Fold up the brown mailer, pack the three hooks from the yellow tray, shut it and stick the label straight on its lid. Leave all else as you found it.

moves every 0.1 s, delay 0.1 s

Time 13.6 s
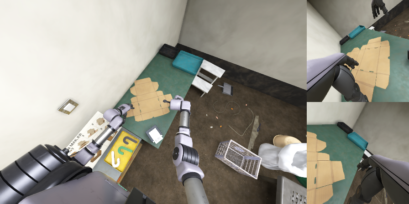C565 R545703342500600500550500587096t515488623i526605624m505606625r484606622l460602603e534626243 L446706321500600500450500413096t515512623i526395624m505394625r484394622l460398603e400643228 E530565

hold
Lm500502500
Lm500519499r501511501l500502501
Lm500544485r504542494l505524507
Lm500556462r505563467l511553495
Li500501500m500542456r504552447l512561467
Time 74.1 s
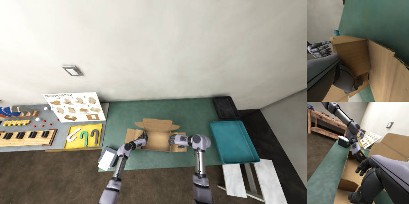C562 R543705270480598493407483532056t515511624i524582625m505582625r486583622l464583610e557652191 L478727292513552584404485524000t515460623i521446626m505449623r489453621l472451610e444650192 E508562

R549492502527484496500
R552496501527483499500
R555504499526486507500
R558514497524489515500
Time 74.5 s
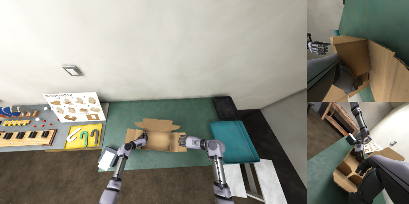C562 R560703272481595523402479506056t515511624i524582625m505582625r486583622l464583610e575648186 L478727292513552584404485524000t515460623i521446626m505449623r489453621l472451610e444650192 E508562

R551524497518492517500
R537531500513494516500
R515534500507495513500
R504536500503496509500
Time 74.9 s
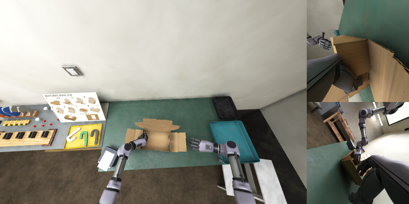C562 R578712272457581541410458488056t515511624i524582625m505582625r486583622l464583610e594640193 L478727292513552584404485524000t515460623i521446626m505449623r489453621l472451610e444649192 E508562

R499532500501497506500
R498519499
R499507498
hold
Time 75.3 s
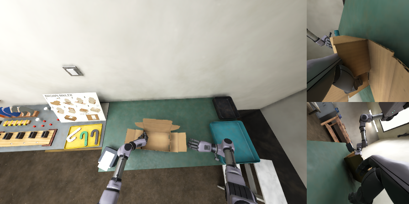C562 R578722272450576541414452484056t515511624i524582625m505582625r486583622l464583610e590641212 L478727292513552584404485524000t515460623i521446626m505449623r489453621l472451610e444649192 E508562

hold
R500501499499500500500
hold
hold
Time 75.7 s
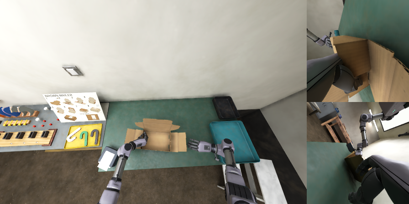C562 R578722272450577540414452485056t515511624i524582625m505582625r486583622l464583610e590641212 L478727292513552584404485524000t515460623i521446626m505449623r489453621l472451610e444650192 E508562

R499500499
hold
hold
R501507498499503493500
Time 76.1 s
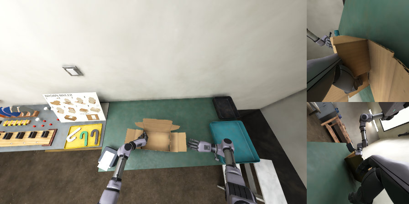C562 R577722272450577540414452485056t515511624i524582625m505582625r486583622l464583610e590641212 L478727292513552584404485524000t515460623i521446626m505449623r489453621l472451610e444650192 E508562

R500513498499506487500 L500507498
R496512497498505488500
R491504500497503495500
R484495502495499504500
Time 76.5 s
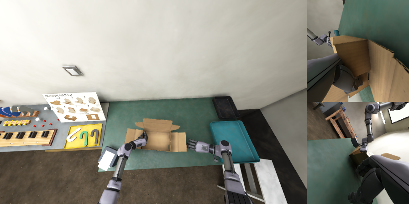C562 R577726272464584540407464491056t515511624i524582625m505582625r486583622l464583610e587644203 L478727292513552584404485524000t515460623i521446626m505449623r489453621l472451610e444650192 E508562

R478488502494496512500
R476484504494494516500
R474483504493494516500
R468486504491496514500
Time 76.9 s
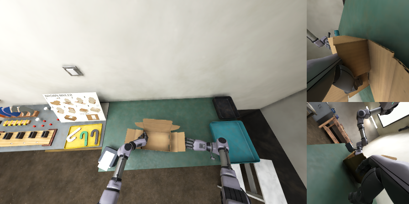C562 R568721273448579532415449489056t515511624i524582625m505582625r486583622l464583610e586644208 L478727292513552584404485524000t515460623i521446626m505449623r489453621l472451610e444649192 E508562

R462490503488497511500
R456495502486498507500
R456499502486499503500
R456501501486500501500
